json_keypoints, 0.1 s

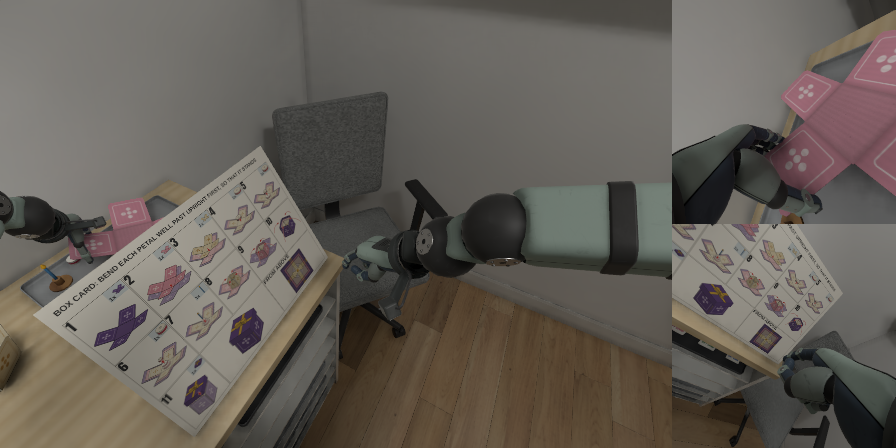R 446 -10 153, 1 0 -100, 70 71 0, 0, tips 28 66 79, 24 93 102, 5 34 54, -8 31 49. L 525 625 60, -3 4 -100, -78 -62 0, 74, tips 16 3 105, 19 -87 105, 3 -81 105, -11 -82 104. Base. Camera 134 12 611, 69 8 -72, 12 -99 0
{"right": {"points": [445.4, -9.5, 272.8, 439.4, -16.9, 152.8, 453.5, -2.7, 152.9], "thumb": [27.6, 65.6, 79.0], "index": [24.1, 92.5, 101.7], "middle": [4.7, 34.1, 53.7], "ring": [-8.0, 31.3, 49.5]}, "left": {"points": [528.9, 620.7, 179.7, 488.1, 596.1, 59.9, 562.2, 654.8, 59.9], "thumb": [15.8, 2.8, 104.7], "index": [18.7, -87.1, 104.7], "middle": [2.5, -81.5, 105.3], "ring": [-11.5, -82.4, 103.7]}, "base": [0.0, 0.0, 0.000]}

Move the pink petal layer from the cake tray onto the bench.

{"right": {"points": [445.7, -9.7, 272.7, 439.7, -17.1, 152.7, 453.8, -2.9, 152.8], "thumb": [27.2, 65.3, 78.9], "index": [23.7, 92.3, 102.3], "middle": [4.6, 33.2, 53.8], "ring": [-7.9, 31.7, 50.0]}, "left": {"points": [528.6, 618.7, 213.5, 493.6, 598.7, 93.7, 556.0, 648.1, 93.6], "thumb": [15.6, -8.3, 105.9], "index": [18.7, -81.1, 106.3], "middle": [2.8, -79.4, 105.5], "ring": [-11.3, -80.8, 103.9]}, "base": [-0.1, 0.0, 0.000]}
